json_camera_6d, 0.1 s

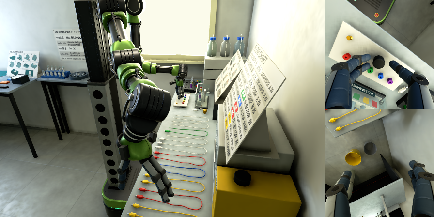R -51 207 541, 16 97 19, 85 -4 -53, 126, tips 0 -75 146, 12 74 147, -12 74 147. L 132 -107 1691, 3 89 46, -29 -44 85, 42, tips 0 30 145, 12 -29 146, -12 -29 147. Base. Camera 757, -3 -88 -47
{"right": {"position": [-0.051, 0.207, 0.541], "rotation": [0.506, -0.245, 0.827, 0.847, -0.041, -0.530], "gripper": 0.126, "thumb": [0.000, -0.075, 0.146], "index": [0.012, 0.074, 0.147], "middle": [-0.012, 0.074, 0.147]}, "left": {"position": [0.132, -0.107, 1.691], "rotation": [-0.956, 0.159, -0.247, -0.292, -0.437, 0.851], "gripper": 0.042, "thumb": [0.000, 0.030, 0.145], "index": [0.012, -0.029, 0.146], "middle": [-0.012, -0.029, 0.147]}, "base": [0.000, 0.000, 0.000]}

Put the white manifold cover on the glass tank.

{"right": {"position": [-0.052, 0.207, 0.541], "rotation": [0.506, -0.244, 0.827, 0.847, -0.041, -0.530], "gripper": 0.126, "thumb": [0.000, -0.075, 0.146], "index": [0.012, 0.074, 0.147], "middle": [-0.012, 0.074, 0.147]}, "left": {"position": [0.131, -0.101, 1.694], "rotation": [-0.956, 0.160, -0.246, -0.293, -0.436, 0.851], "gripper": 0.042, "thumb": [0.000, 0.031, 0.146], "index": [0.012, -0.028, 0.146], "middle": [-0.012, -0.029, 0.147]}, "base": [0.000, 0.000, 0.000]}
